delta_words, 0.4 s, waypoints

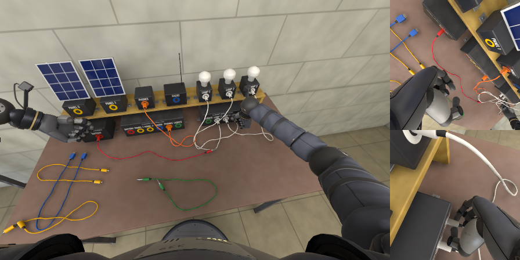R 216 626 538, -50 79 34, 86 50 12, 6, tips 17 32 106, 18 61 108, 7 45 62, -10 43 56, -22 42 51. L -368 426 342, 95 26 16, 28 -94 -19, 7, tips 18 -32 106, 18 -63 108, 6 -44 74, -10 -40 66, -22 -39 59. Base. Head 0 53. Camera 657, 0 80 61, 100 0 0

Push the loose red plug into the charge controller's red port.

R right 4 up 9 near 20 ccw 1 open 1t500499500i500502500m500499504r500499504l501498502 L right 10 down 3 near 19 tipaway 1 cw 2 tipleft 3 open 1t500500500i500500500m500501500r500500500l500500500 B500500500
